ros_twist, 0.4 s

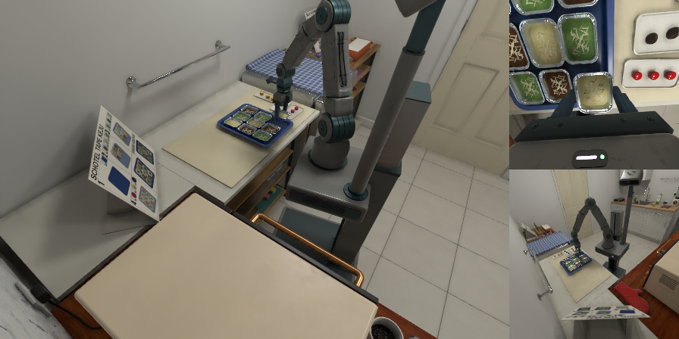R 350 -253 86, 0 0 -100, -22 -98 0, 69. Base. Camera 26 967 872, 25 -68 -69, -93 -38 3

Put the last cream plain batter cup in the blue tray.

twist: {linear: {x: 0.000, y: -0.001, z: -0.027}, angular: {x: -0.01, y: 0.02, z: -0.02}}
gripper: {position: 0.066}
cmd_vel: {linear: {x: 0.000, y: 0.000}, angular: {z: 0.000}}
